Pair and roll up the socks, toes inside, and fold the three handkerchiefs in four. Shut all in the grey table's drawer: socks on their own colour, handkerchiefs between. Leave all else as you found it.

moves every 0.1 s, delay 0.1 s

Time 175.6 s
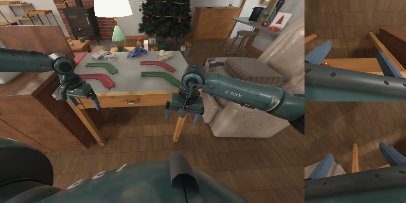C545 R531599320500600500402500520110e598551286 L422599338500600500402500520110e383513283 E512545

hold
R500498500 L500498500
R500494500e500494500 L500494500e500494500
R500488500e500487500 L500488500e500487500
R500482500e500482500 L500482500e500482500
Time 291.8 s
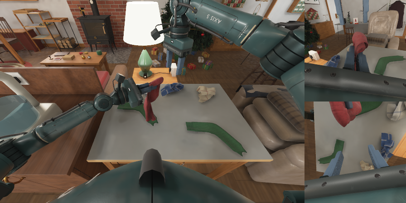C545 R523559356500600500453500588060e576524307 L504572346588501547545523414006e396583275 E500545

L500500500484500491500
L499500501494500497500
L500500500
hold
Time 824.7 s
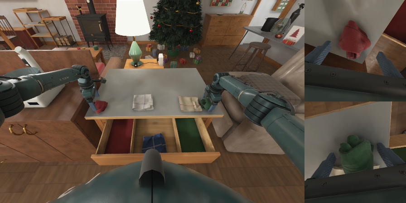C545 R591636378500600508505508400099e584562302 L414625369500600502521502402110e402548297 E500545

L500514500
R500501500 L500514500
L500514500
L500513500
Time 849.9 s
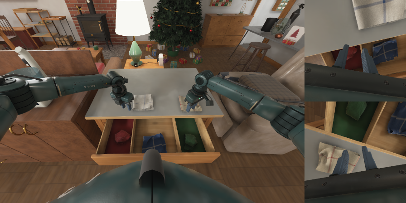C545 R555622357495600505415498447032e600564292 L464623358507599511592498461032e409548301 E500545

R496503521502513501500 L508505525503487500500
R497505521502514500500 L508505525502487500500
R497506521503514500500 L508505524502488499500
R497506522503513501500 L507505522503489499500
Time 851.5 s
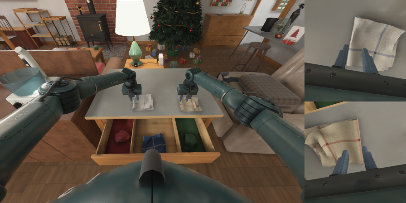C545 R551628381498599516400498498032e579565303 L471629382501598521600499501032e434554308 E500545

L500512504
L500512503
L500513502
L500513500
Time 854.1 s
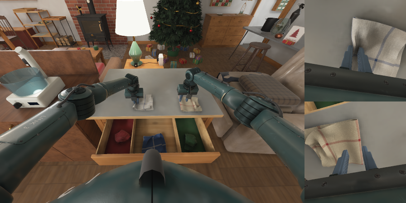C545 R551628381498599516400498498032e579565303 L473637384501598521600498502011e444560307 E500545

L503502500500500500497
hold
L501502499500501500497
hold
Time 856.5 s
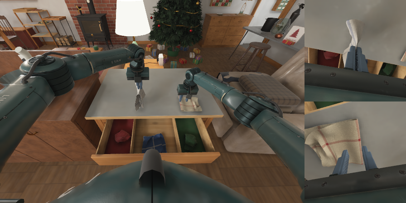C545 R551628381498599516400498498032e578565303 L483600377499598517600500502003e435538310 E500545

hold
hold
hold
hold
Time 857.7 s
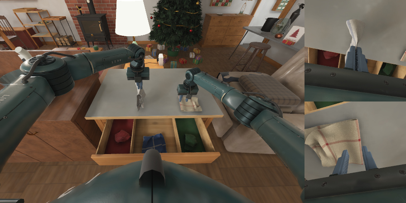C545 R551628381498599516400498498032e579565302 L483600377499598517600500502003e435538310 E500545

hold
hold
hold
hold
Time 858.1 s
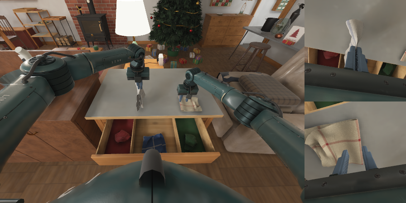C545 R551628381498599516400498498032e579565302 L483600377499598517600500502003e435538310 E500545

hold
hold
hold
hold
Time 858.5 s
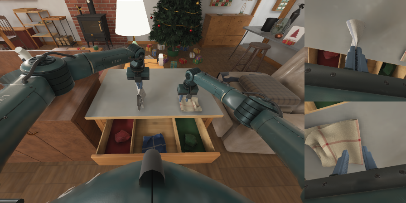C545 R551628381498599516400498498032e579565302 L483600377499598517600500502003e435538310 E500545

hold
hold
hold
hold
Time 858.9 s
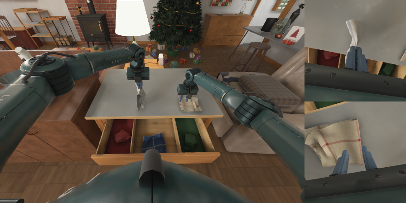C545 R551628381498599516400498498032e579565302 L483600377499598517600500502003e435538310 E500545

hold
hold
hold
hold
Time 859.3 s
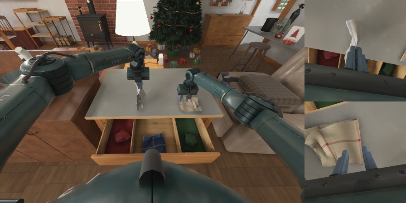C545 R551628381498599516400498498032e579565302 L483600377499598517600500502003e435538310 E500545

hold
hold
L505499491
L510499482499500500500
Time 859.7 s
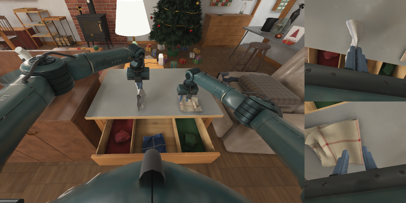C545 R551628381498599516400498498032e579565302 L483600377499598517600500502003e435538310 E500545

L513499475498500500500
L515499471
L518499468498500500500
L519499467497500500500
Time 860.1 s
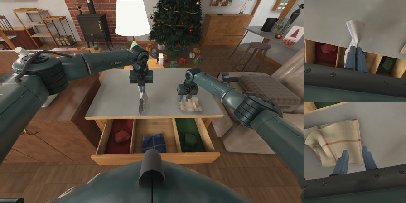C545 R551628381498599516400498498032e579565302 L488600366500599516600500501003e432537309 E500545

L520499467
L521499467498500500500
L520500468497500500500
L521500471
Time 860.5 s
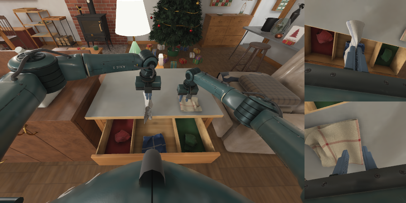C545 R551628381498599516400498498032e579565302 L498599350499599513600500501003e432536309 E500545

L522503473498500500500
L522506475497500500500
L523511475
L525515475498500499500
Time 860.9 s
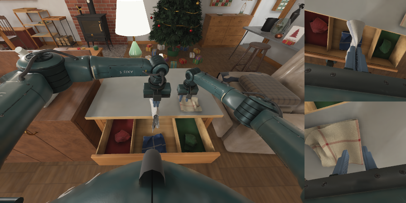C545 R551628381498599516400498498032e579565302 L506601340499600509600501502003e436536310 E500545

L525519477498500499500
L523521480498500500500
L520521485
L517521490499500500500
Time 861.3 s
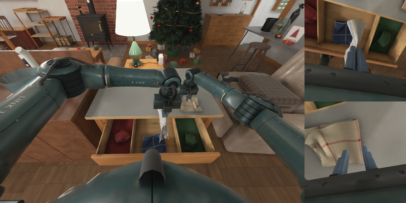C545 R551628381498599516400498498032e579565302 L517608330500600506600500502003e445541310 E500545

L514522495
L512523497
L511524499
L509525499
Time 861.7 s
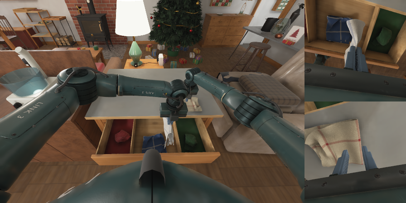C545 R551628381498599516400498498032e579565302 L523618327500600505600500502003e452547309 E500545

L509527499
L508526500
L507524499
L506522499
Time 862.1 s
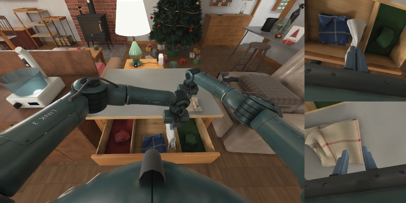C545 R551628381498599516400498498032e579565302 L527629327500600505600500502003e457553307 E500545

L505517500
L504513500
L502507499
hold
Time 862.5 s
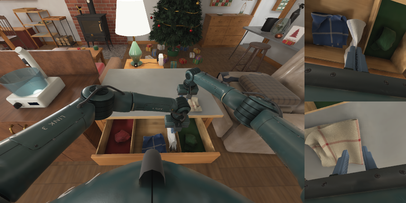C545 R551628381498599516400498498032e579565302 L529637326500600505600500502003e461558305 E500545

hold
hold
hold
hold
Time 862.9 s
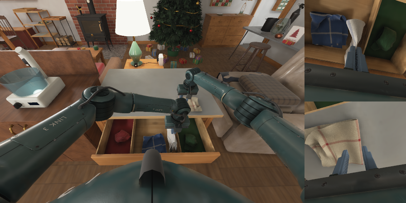C545 R551628381498599516400498498032e579565302 L530638326500600505600500502003e461558305 E500545

hold
hold
hold
hold
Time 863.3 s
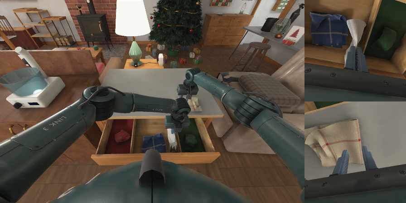C545 R551628381498599516400498498032e579565302 L530638326500600505600500502003e461558305 E500545

hold
hold
hold
hold
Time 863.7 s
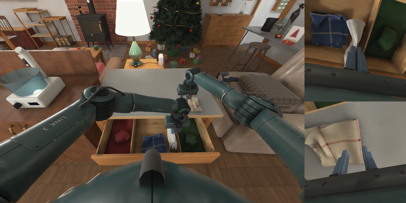C545 R551628381498599516400498498032e579565302 L530638326500600505600500502003e461558305 E500545

hold
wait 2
L500501500
L500504500500500499500
L499507500500500498500
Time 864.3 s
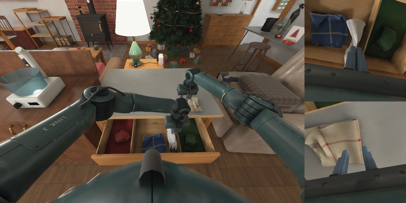C545 R551628381498599516400498498032e579565302 L530638326500600505600500502003e461558305 E500545

L497509500500500497500
L496509500500500496500
L493508500500501494500
L490506500500501494500
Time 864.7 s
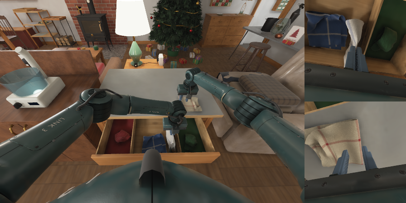C545 R551628381498599516400498498032e579565302 L528642326505600505600495501003e458560305 E500545

L486505500500500493500
L483505500500500493500
L481506500500500492500
L481508500500500492500
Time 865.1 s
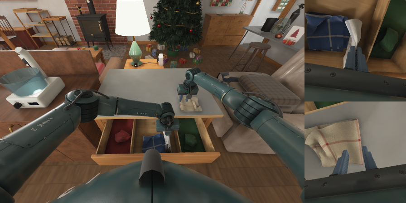C545 R551628381498599516400498498032e579565302 L522644326516599505599484501003e447562306 E500545

L482508500500501493500
L485507500500501495500
L492504500500500497500
L497502499
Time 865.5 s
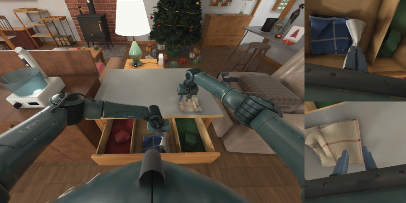C545 R551628381498599516400498498032e579565302 L515647326525597505597475500003e435564305 E500545

hold
L500500500
hold
hold
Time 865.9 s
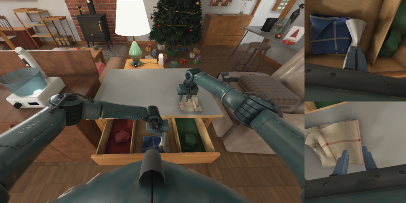C545 R551628381498599516400498498032e579565302 L515647326526597505597474500003e434565305 E500545

hold
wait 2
L495505500500500499500e495499500
L489511500500500498500
L484514500500500497500
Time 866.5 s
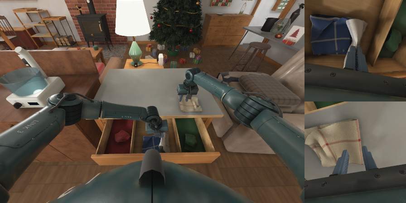C545 R551628381498599516400498498032e578565302 L513648326526596505596474500003e433564305 E500545

L483515499
L482517499500500498500
L481518500500500497500
L481518500
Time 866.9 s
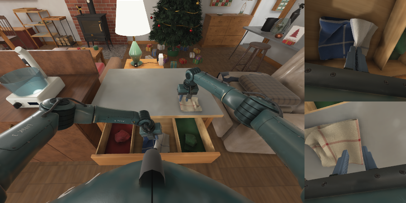C545 R551628381498599516400498498032e579565302 L505656326531595505595469500003e425568302 E500545

L482516500501501498500
L485515500
L486513500500500499500
L488511499
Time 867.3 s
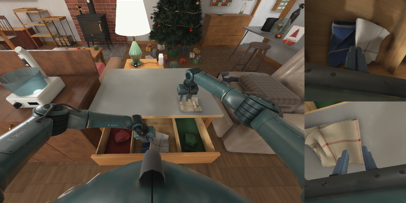C545 R551628381498599516400498498032e579565302 L498663326533594506595467499003e421571299 E500545

L489510500500500499500
L491508500500500499500
L493507500
hold
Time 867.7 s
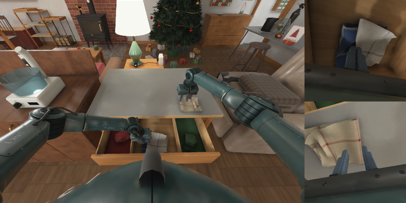C545 R551628381498599516400498498032e579565302 L494666326534594506594466500003e419573297 E500545

L499501500
hold
hold
L498503500500500501500
L495505500500500503500
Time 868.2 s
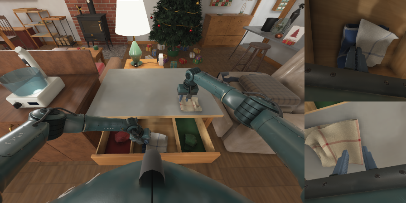C545 R551628381498599516400498498032e579565302 L493667326534594506594466500003e418573297 E500545

L496504499
hold
L500501500
hold
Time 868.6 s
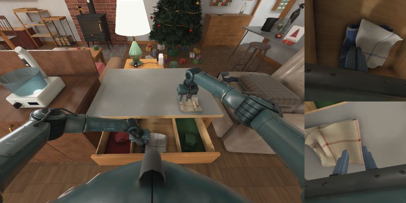C545 R551628381498599516400498498032e579565302 L492668326531595506595469500003e419573297 E500545

hold
hold
L500499500500500501531
L499499500500500503500
L499499500500500504500
